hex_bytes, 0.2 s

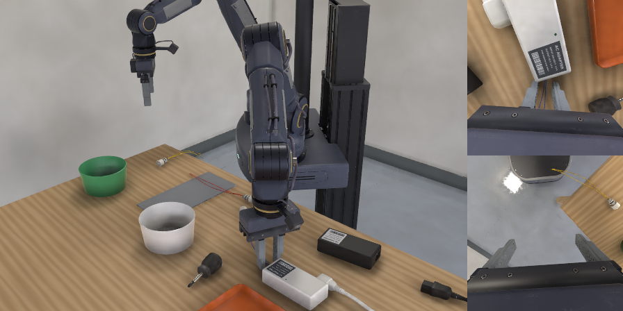R -271 533 1546, 0 100 0, 7 0 -100, 110. L 58 658 875, 0 100 0, -93 0 -37, 25. Camera 1474, -1 43 90, 100 2 0

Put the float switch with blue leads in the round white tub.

8008008008008008000008087F9832800800800D8F
